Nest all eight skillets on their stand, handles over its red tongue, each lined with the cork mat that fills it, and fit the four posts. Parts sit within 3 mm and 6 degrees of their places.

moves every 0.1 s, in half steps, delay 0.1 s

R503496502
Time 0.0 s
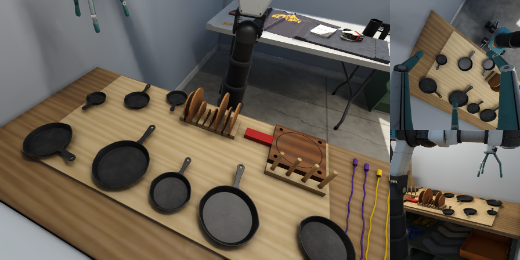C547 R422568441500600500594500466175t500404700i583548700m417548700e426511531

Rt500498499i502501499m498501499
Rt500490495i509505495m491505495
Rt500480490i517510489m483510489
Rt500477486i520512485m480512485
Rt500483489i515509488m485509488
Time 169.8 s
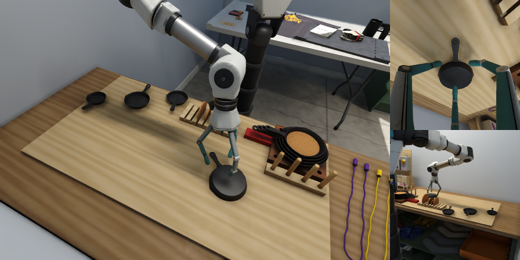C547 R529638343510596474598486487073t500459695i537522697m461523699e459535422

R487506541485500494500t500512477i490494473m510494472
R491504534487500495500t500511487i491495482m509495477
Rt500510496i492495492m509495487
Rt500505500m508495497
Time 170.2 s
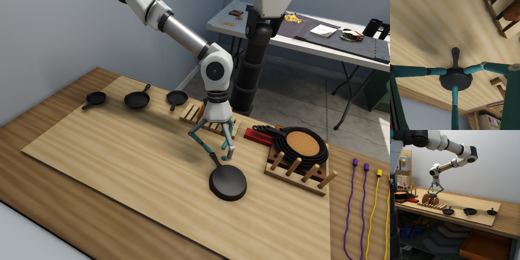C547 R527639348513593466598482488040t500475667i523513668m476514669e454535428

Rt500503500i496498500m505497499
R503498504i498499500m501499499
Rt500505498i495497498m504498498
R503498504500498500500t500497500i503501500m498501500
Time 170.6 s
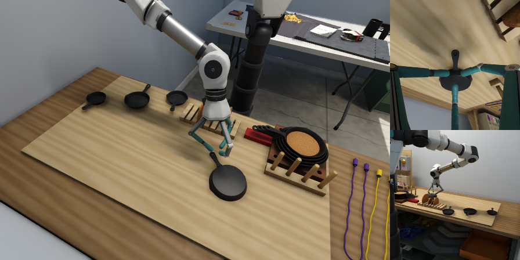C547 R527639349513593465598482488027t500481667i517510667m482510667e454534429

R501498503503492499500t500493501i505503501m496502501
R500500504506484501500t500493501m495503501
R497502505509474505500
R497506510512464507500
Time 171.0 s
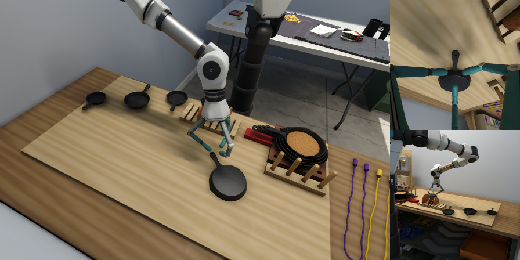C547 R527639350515594468598482495038t500474667i522513668m478513667e454534428

R497508510514458508500
R497508510514454508500
R497508510513452510500
R497508510514452512500
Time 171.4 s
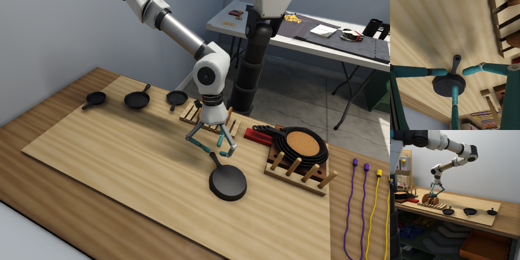C547 R526641352517596479597486518038t500474667i522513668m478513667e455533426

R499508511513452514500
R499508511513452514500
R499508511510452515500e518494471
R499508513510452515500
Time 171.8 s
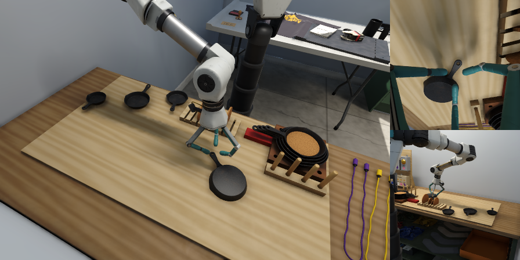C547 R525643354514599490590491543038t500474667i522513668m478513667e458532421

R500508512507452516500
R499508513507452516500
R499510513506454517500
R500508512505456516500
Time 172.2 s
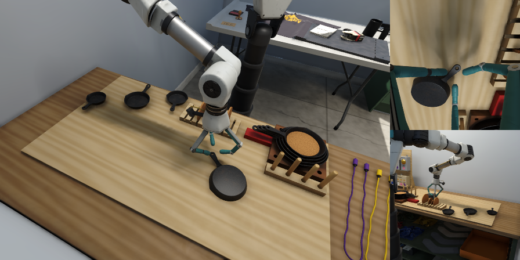C547 R525645356507600498576496565038t500474667i522513668m478513667e462532417

R500506512504462514500
R500504509503470511500
R501502507
R502500505500490504500
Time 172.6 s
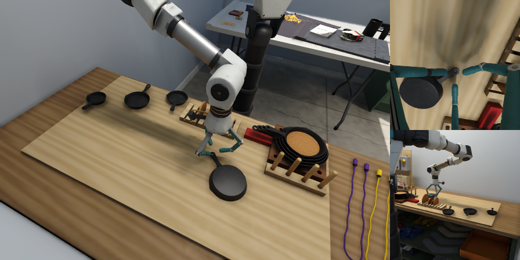C547 R524646357501600500563499578038t500474667i522513668m478513667e464533414

hold
hold
R501498503500500500500
hold
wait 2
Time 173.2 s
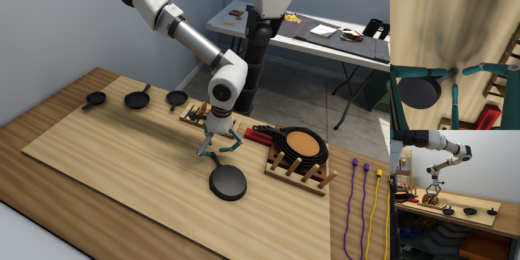C547 R524647357500600500562500579038t500474667i522513668m478513667e464533414

R502510501
R502522501499502502500
R502530501
R502530501
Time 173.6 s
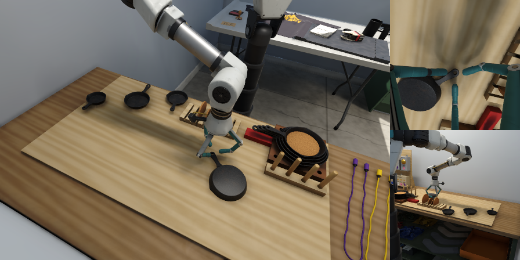C547 R524650357500600500562500578038t500474667i522513668m478513667e465535414

R502526501
R502522501
hold
hold
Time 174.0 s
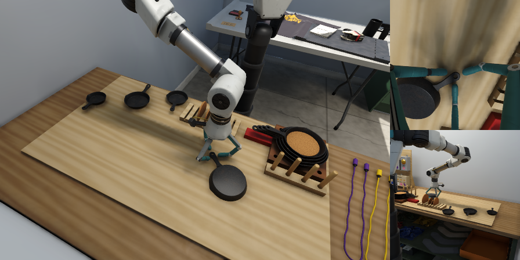C547 R524654357499600500562500578038t500475667i522513668m478513667e466537413

R503500504
hold
Rt500500501
hold
Rt500504501i496497500m504498500
Rt500505500
Rt500505500i496497500m504497500
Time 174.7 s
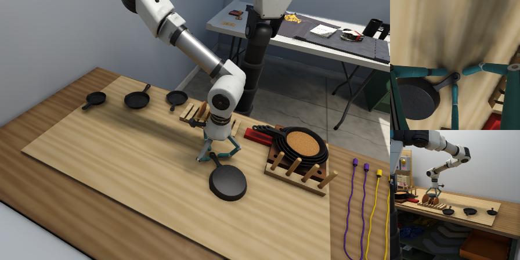C547 R524654357499600500562501578033t500477667i520511668m480512667e466537413

Rt500505500i495498500m504497500
Rt500504501i495498500m504498500
Rt500504501i495498500m504498500
Rt500504501i500500499m504498500
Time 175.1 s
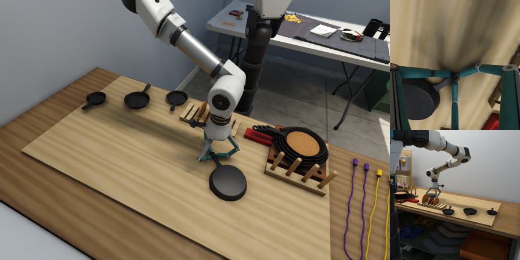C547 R524654357499600500562501578020t500484667i514509668m485509668e466537413

Rt500500501i499499499m501500500
Rt500502499i496497498m503498498
Rt500504497i492496497m506496496
Ri493496497
hold
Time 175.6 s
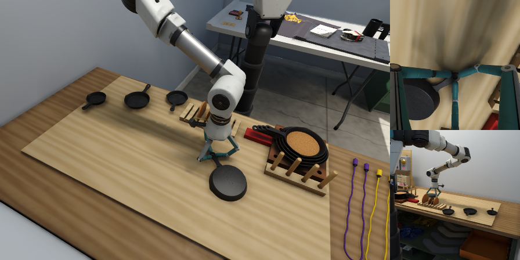C547 R524654357499600500562500578018t500485666i513508667m486508667e466537413

Ri495497498
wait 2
R502494501
R502488501
R502482501
R502476501
R501474503t500502500i496498499m505497497
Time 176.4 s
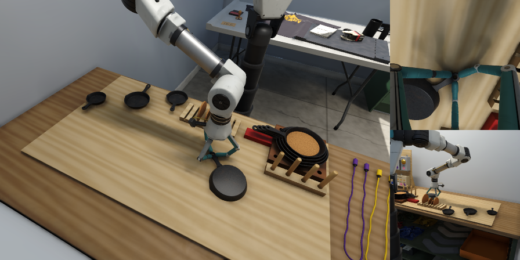C547 R524652357499600500562500578017t500486666i513507667m486508668e466536413

R501474503t500501500i497499499m504498497
R501474503
R502476501i496498498
Rt500502499m505497496
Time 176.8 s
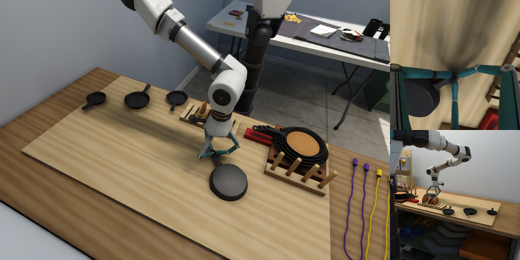C547 R524649357499600500562500578017t500486666i513507667m486508668e465535414

Ri495498498m506497496
hold
hold
hold
hold
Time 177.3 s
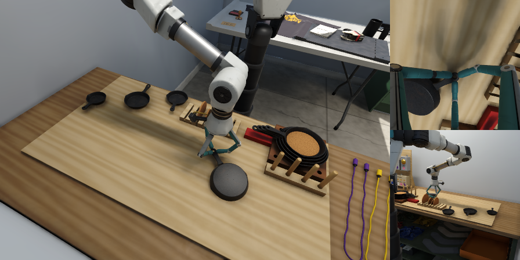C547 R524648357499600500562500578016t500486666i512507666m486508668e465534414

hold
R501494503493500496500
R502492501485500494500
R502490501482500492500
R503488502480500491500
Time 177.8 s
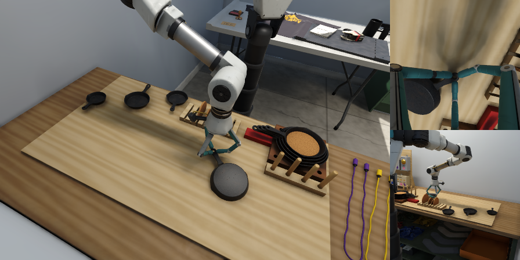C547 R524648356501600496562503578016t500486666i512507666m486508669e462534416

R503488502480500491500
R503488502478500490500
R502486501478500490500
R502488501478500490500
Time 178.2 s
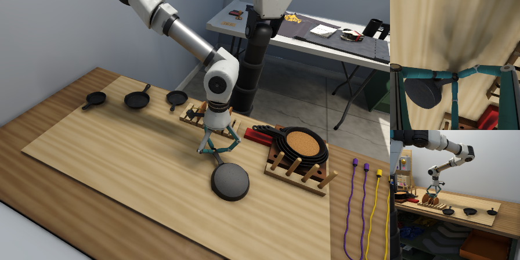C547 R525646355506599485563509577016t500486666i512507666m485508669e458534422

R502488501478500490500
R503488502478500490500i498499500m506496494
R503488502479500493500
R503488502480500491500
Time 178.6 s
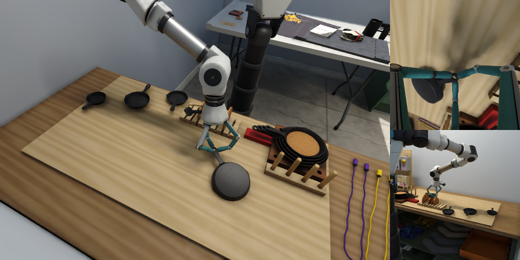C547 R525644354511596473563515576015t500486666i511506666m487509667e454533427

R502490501479500493500i496498498m503498499
R502492501479500493500t500502500i496497498m502499501
R503492499479500493500
R502494501480500491500t500502500i496498498
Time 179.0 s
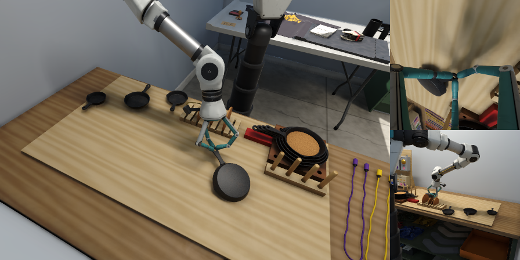C547 R525643354514591462564521574008t500489665i510506667m492505664e452534432

R502494501480500491500t500503499i495497497m502499500
R501496503480500491500
R501496503477500492500i495496497
R503498504479500493500t500503499m502499500
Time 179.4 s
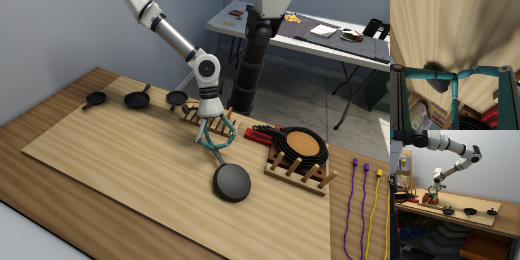C547 R526642353518586452565526571005t500491665i509506667m493503664e450534436

R504498505485500494500t500502500
Ri495497497
hold
Rm502500500
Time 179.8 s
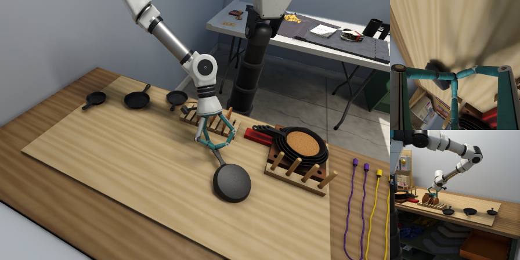C547 R526642353521581445566529569003t500493664i509505667m494502664e449535438

hold
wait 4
R503498499
hold
hold
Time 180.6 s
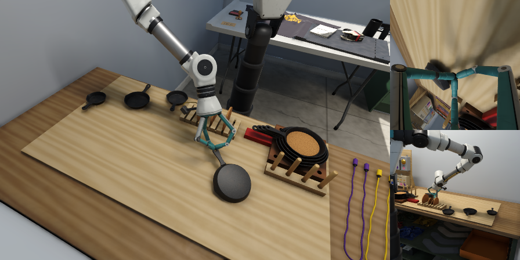C547 R526642352521581445566529569003t500493665i509505667m494502664e449535438

hold
hold
R502488501498500499500
R504480497494498499500
R505474496492500498500
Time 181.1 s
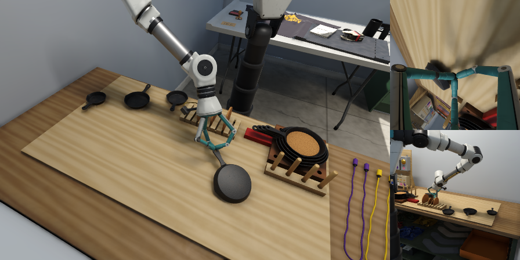C547 R526641352522580444566530569003t500493665i509505667m494502664e449535438

R505474496490500497500
R506474494491500495500t500502500i494496497m503500500
R506474494491500495500
R506474494490500497500
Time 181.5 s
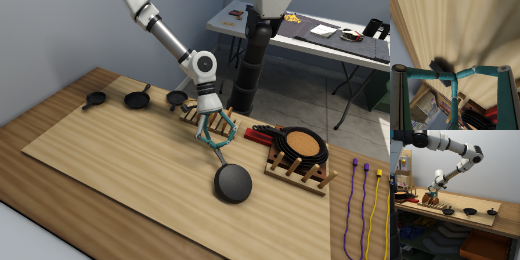C547 R527637350523576440567532567002t500494665i508505668m494502665e448534439

R506474494490500497500
R507474492490500497500
R505474491492500498500m503500499
R506474490492500498500
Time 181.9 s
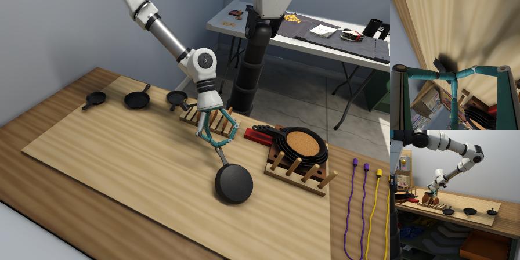C547 R528633348524573436567534565002t500494665i508505668m494502665e448533440

R508474490492500498500
R508474490491500495500
R508476490491500495500
R506476490491500495500
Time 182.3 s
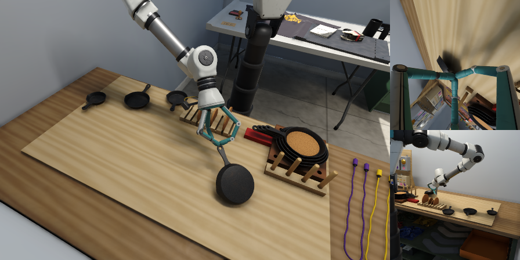C547 R528630347526570433568536564000t500494665i507503667m495503665e447533441

R506476490490500497500m502499500
R504482493t500501500i497498498
R504488497t500502500i496498498
Rm503499499
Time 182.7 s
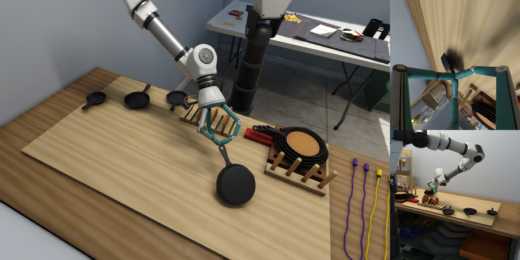C547 R529627345527567431569537562000t500494666i506503667m495503665e447533442

Ri495498497m503498499
Rt500502502i497498501m503499502
Rt500503502
Rt500500501i499500500m500500501
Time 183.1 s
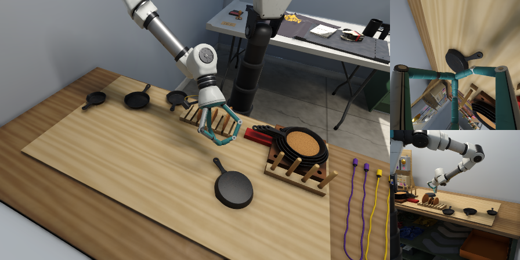C547 R529626345527567431569537562000t500494668i506503669m495503668e447533442

Rt500503498i495497497m504497498
Rt500506496i492495495m507496496
Rt500505497i493496496m506496497
Rt500503498i496498497m504498498
Rt500503499
R504498497503498502500t500493508i504503507m496503508
R506498490510496506500t500463526i530517525m470517526
R510500478519490511500t500436529i552530529m448530529
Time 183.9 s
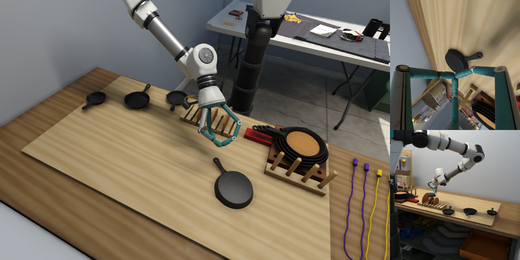C547 R529627344527568432568537564022t500481681i514508681m486508681e447533441

R515502469526486515500t500448518i552530519m448530519
R518506464533482518500m469518505
R520508463537482520500t500489501
R523508462539480524500
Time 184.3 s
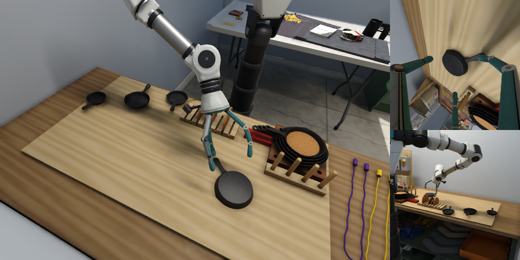C547 R531629338525582449558530576138t500425700i566538700m434538700e451532433

R525508463539480524500t500496500
R525508463539480524500
R525508463539480524500
R525508463539480524500
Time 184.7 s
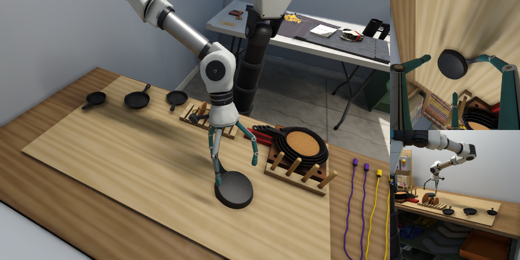C547 R534632333518594470545520587140t500423700i566538700m434538699e460531418

R526508462538480526500
R526508462538480526500
R525508463536480527500
R522506469530482524500e603496422
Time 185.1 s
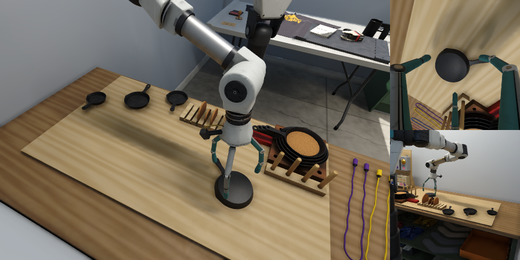C547 R536634328508599489535508593140t500423700i566538700m434538699e475530403

R518504476523486517500
R512500486514492512500
hold
hold
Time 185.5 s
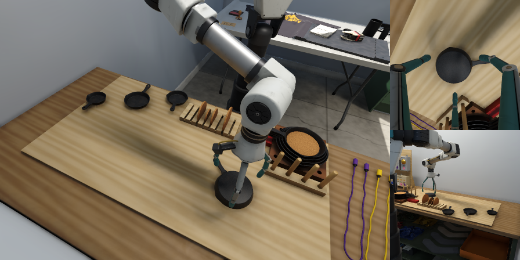C547 R538635325500600500528500596140t500423700i566538700m434538699e486530395

hold
R501498503500500500500
hold
hold
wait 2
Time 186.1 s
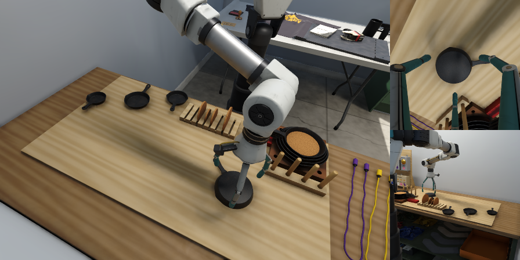C547 R538635325500600500528500596140t500423700i566538700m434538699e487530395

R503510499
R506524497
R506538497500498500500
R506546497
R504542500
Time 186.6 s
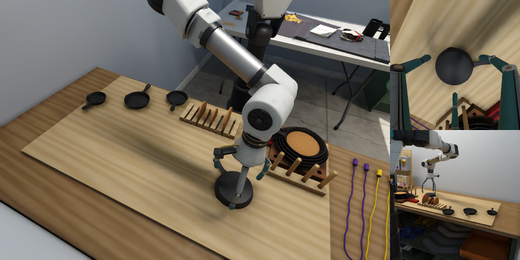C547 R539639324500600500528500596140t500423700i566538700m434538699e489533394

R502536501
R501522503
hold
hold
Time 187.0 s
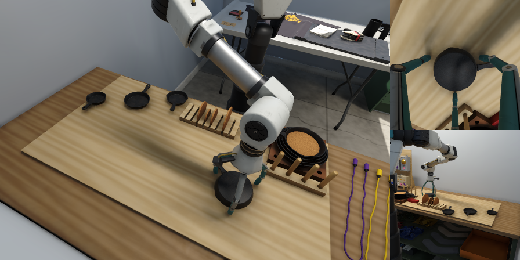C547 R539645324500600500528500596140t500423700i566538700m434538699e491535394

hold
hold
Rt500506500i496497500m505497500
Rt500511500i491495500m510494500
Rt500512500i490494500m510494500
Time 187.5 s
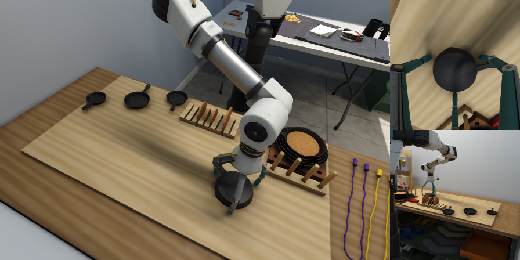C547 R539645324500600500528500596128t500430700i562535700m439535699e491535394

Rt500501500i499500500m501499500
Rt500505500i493496500m507496500
Rt500510500i488493500m513493500
Rt500513500i484491500m516491500
hold
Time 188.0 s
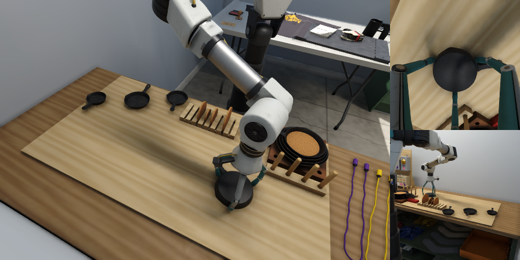C547 R539645324500600500528500596115t500437699i556532699m445532699e491535394

R493496508500502500500
R478498515500508500500
R459498525500514500500
R442498534500518500500m515492500
R430498539499520502500e439486535
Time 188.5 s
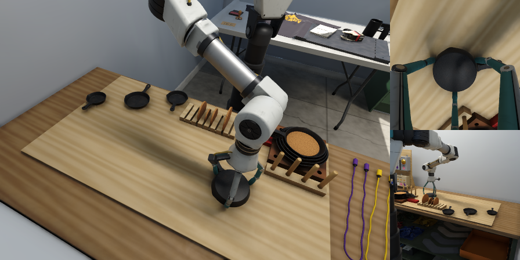C547 R534645327500600500533500594114t500437699i555532699m444531699e486535397

R429498541499522502500
R428498543500522500500
R428498543500522500500
R428498543500522500500
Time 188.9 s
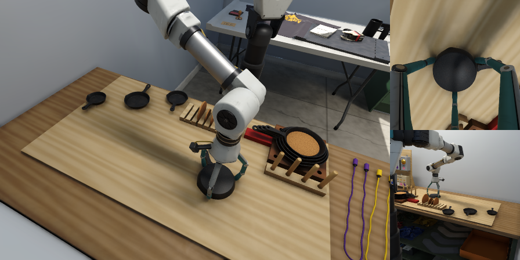C547 R522645333500600500544500590114t500437699i554532699m444531699e476533403

R428498543500524500500
R428498543500524500500
R428498543500522500500
R428498543500522500500i488491500m516493500
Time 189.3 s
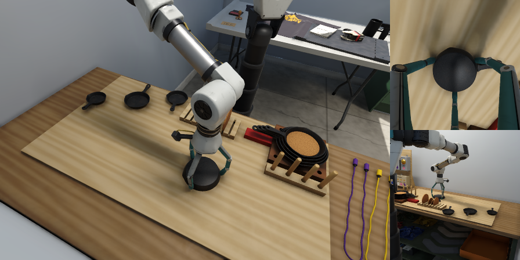C547 R509645340500600500557500582114t500437699i554532699m444531699e467531410

R429498541500522500500
R429498541500522500500
R429498541500522500500
R432498540500522500500
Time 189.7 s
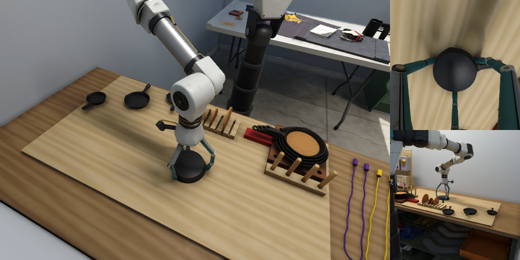C547 R498645347500600500567500575114t500437699i555532699m445532699e460529418

R437500536500520500500
R452498528500516500500
R471498518
hold
